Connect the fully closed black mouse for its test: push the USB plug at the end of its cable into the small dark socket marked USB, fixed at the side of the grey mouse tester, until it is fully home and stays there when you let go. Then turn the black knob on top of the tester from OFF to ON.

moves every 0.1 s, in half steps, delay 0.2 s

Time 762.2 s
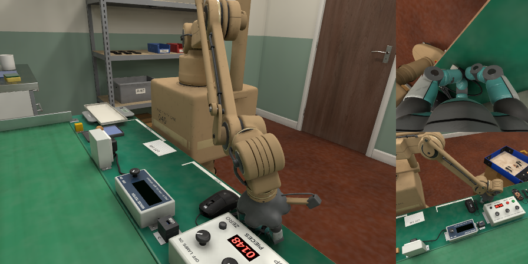C522 R542605370524594526436535431010t500489609i516509613m484509613e515497441

Rt500502498i493496495m507496495
Rt500504496i490494492m510494492
Rt500504496i490494491m510494491
hold
Rt500501499
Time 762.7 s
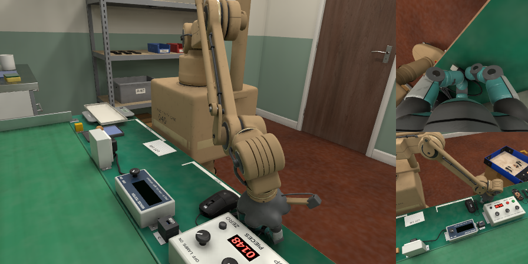C522 R542605370524594526436535431008t500492607i516509613m484509613e515497441

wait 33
R501500502
R501496502
R501488502
R499478503
R499470507
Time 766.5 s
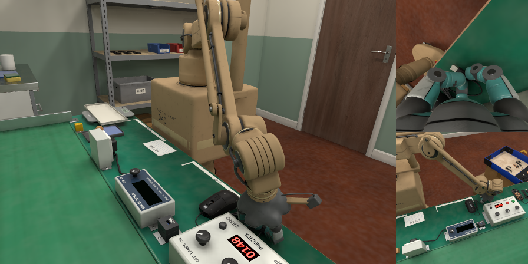C522 R542605370524594526436535431007t500495604i515509613m484509613e515496441

R498468510
R497478508
hold
hold
